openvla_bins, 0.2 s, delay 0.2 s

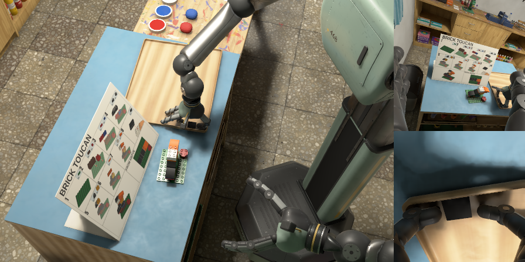R -21 -23 1644, -2 53 85, -97 -23 12, 40, tips 0 -30 129, 23 105 127, 0 28 130, -23 102 130. L 100 182 952, -88 -22 41, 35 -90 26, 126, tips 0 76 145, 23 -74 147, 0 -74 147, -23 -74 147. Base. Camera 2166, 2 -53 -85

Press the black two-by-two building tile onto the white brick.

128 128 128 128 128 128 56 128 128 128 128 128 128 128 126 128 128 128 128 128 128 128 128 128 128 255 128 128 128 128 128 128 128 128 128 128 128 128 128 128 128
